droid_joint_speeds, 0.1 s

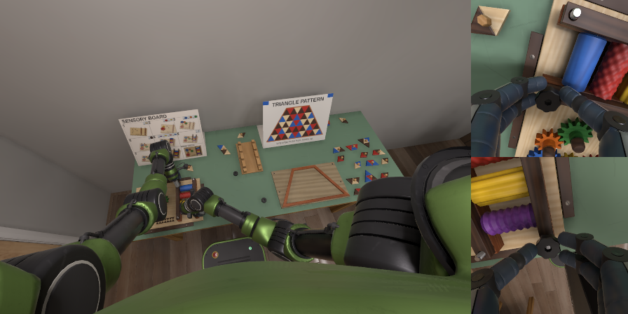R joints -52 3 78 27 -49 135, 329 152 89, 0 -1 -100, -9 -100 1, 23, tips 0 -23 146, 12 18 146, -12 18 146. L joints 4 26 44 6 -109 7, 521 236 80, 1 -1 -100, -98 -19 -1, 18, tips 0 20 145, 12 -12 144, -12 -20 147. Torso joints 837. Base. Camera 100 -12 1024, 48 -8 -88, -16 -99 0

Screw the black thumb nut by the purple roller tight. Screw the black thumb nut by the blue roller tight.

[0.16, 0.39, -0.48, 0.45, -1.39, -2.06, 0.79, 0.000, 0.000, 0.000, 0.000, 0.000, 0.000, 0.000, 0.000, 0.000, 0.27, -0.22, 0.52, 1.21, -0.06, 1.85, 0.85, 0.000, 0.042, 0.007, 0.000, -0.027, 0.004, 0.000, -0.035, 0.008, 0.000, 0.000, -0.001, 0.01]
